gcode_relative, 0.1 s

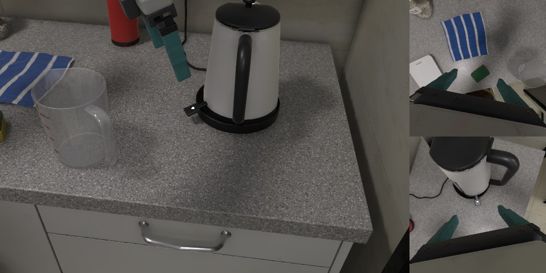R 778 -209 163, 24 -15 -96, -53 -85 0, 110. L 587 102 236, 0 0 -100, 0 -100 0, 110. Camera 285 -606 527, 63 41 -66, 56 -83 3

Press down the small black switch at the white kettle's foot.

M2
